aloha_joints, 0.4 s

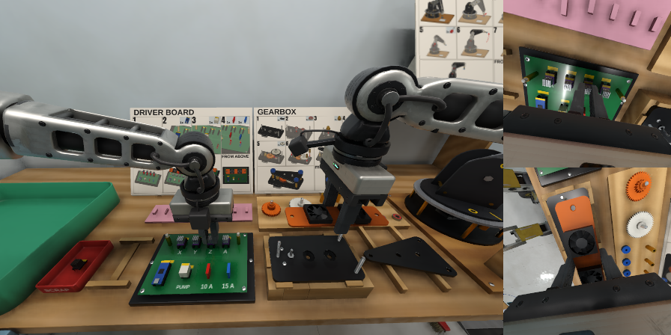R joints 111 48 -90 119 -69 97 -17, 353 -164 141, 0 0 -100, 100 -1 0, 45. L joints 115 28 -114 111 -72 72 75, 384 83 49, 0 0 -100, -1 -100 0, 11. Torso joints 237. Base. Camera 131 -3 375, 87 -3 -50, -3 -100 0
[2.014, 0.490, -1.983, 1.946, -1.264, 1.263, 1.313, 0.10, 1.941, 0.842, -1.564, 2.082, -1.213, 1.690, -0.297, 0.41, 0.237, 0.000, 0.000, 0.000]

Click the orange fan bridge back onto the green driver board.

[2.065, 0.512, -1.938, 1.933, -1.198, 1.330, 1.283, 0.19, 1.939, 0.824, -1.564, 2.076, -1.213, 1.686, -0.286, 0.32, 0.237, 0.000, 0.000, 0.000]
